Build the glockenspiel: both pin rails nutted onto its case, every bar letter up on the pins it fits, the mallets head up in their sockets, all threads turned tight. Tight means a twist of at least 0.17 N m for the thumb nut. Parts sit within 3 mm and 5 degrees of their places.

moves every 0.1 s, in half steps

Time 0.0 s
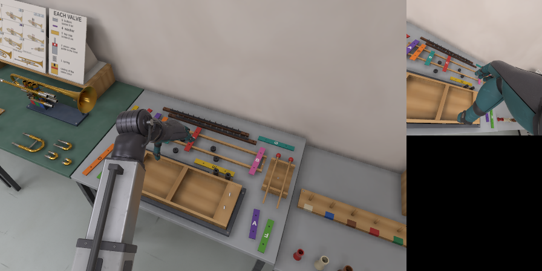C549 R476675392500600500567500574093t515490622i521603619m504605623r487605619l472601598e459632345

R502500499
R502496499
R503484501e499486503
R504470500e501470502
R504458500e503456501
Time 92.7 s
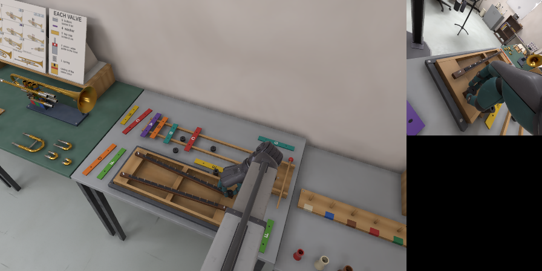C549 R526731383500600500400500504017t515531622i523563623m506563622r492529570l484530559e545675363

R499498498502616499500t503517494m500493497r500499496l500501499
R499498498502616499500t503519493i499493498m500492497r500500496l500501499
R499498498503614501500i499492498r500500496l500501499
R499498498503614501500
R499498498504612498500r500500497
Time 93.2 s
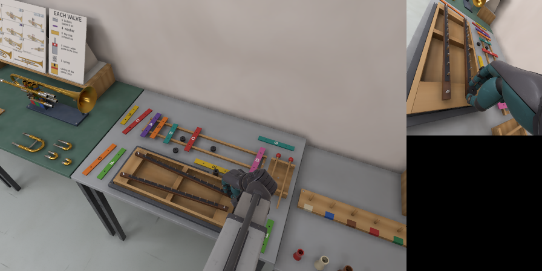C549 R526732383500600499452501588016t514531622i523563622m506563622r492528566l483531557e534674339

R499498498503602496500
R499498498501594497500
R498498501502586499500
R498498501502584499500t503516494m500490496r500500497
R498498501502582499500
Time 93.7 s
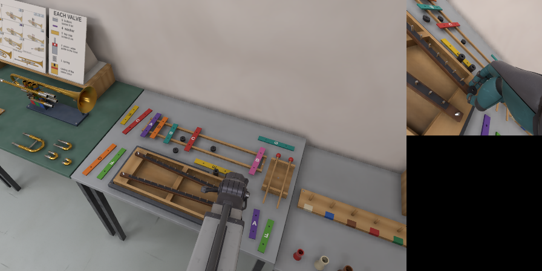C549 R526732383499600499533501594016t514532621i523563623m506564623r492528565l483531557e515673333

R499498503501590497500
R501496502501598497500
R501496502501606497500
R502498504499612498500t504515494i499492498
R504496503499614498500
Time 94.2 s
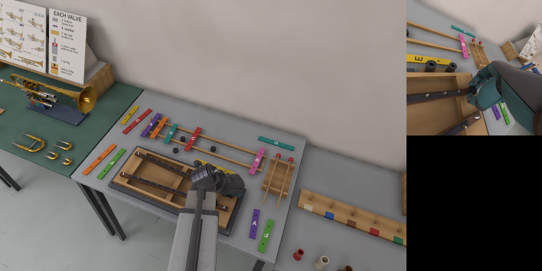C549 R526732383499600500594501533016t514532621i524563623m506564623r492528564l483531556e500674346

R504496503499616498500
R504498503499614498500
R504496503497614499500
R503496501498616501500t504517494i498491498
R503498501498614501500
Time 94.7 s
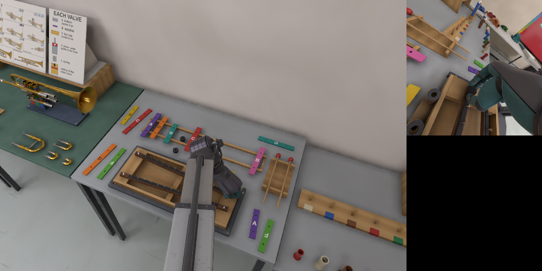C549 R526732383500600501577501436017t514532621i524563623m506564623r492528564l483531556e501675373

R504498500498616501500
R504498500498614501500
R502496499498582501500t507516494i499492498
R500496500499538503500t507513496i499495499m499490497
R500498500499510503500t507511497i499497499m500491497
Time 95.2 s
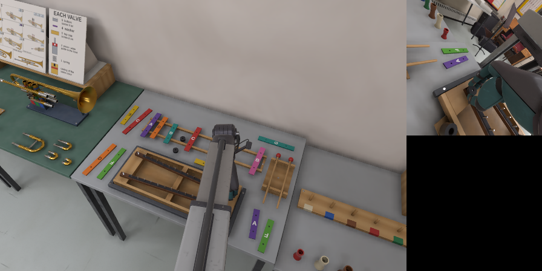C549 R526731383501600501509501400016t513532621i524562623m506565623r492528564l483531556e516676386

Ri498495499
Rt508512496
R502498499t507511497i498495499m499492497
Rt503505499i499498500m499496499r500500499l500500501
R502498499500498500500t499500500i501500500m500501500r500500499l500500499
R502496499500488500500i500501500r499500500l501500500
